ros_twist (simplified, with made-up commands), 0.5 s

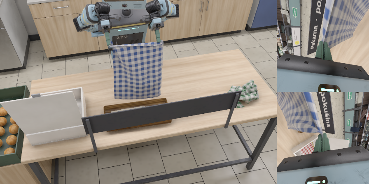R 680 -194 504, 72 1 -69, 69 -1 72, 2. L 682 108 473, 72 -1 -70, -70 1 -72, 2. Base. Camera 1964 -249 1386, -69 12 -71, 20 98 -3

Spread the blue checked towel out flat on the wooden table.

right_twist: {linear: {x: -0.079, y: 0.002, z: -0.040}, angular: {x: -0.01, y: 0.14, z: -0.01}}
right_gripper: {position: 0.000}
left_twist: {linear: {x: -0.080, y: 0.002, z: -0.038}, angular: {x: 0.00, y: 0.13, z: 0.01}}
left_gripper: {position: 0.000}
cmd_vel: {linear: {x: 0.000, y: 0.000}, angular: {z: 0.000}}
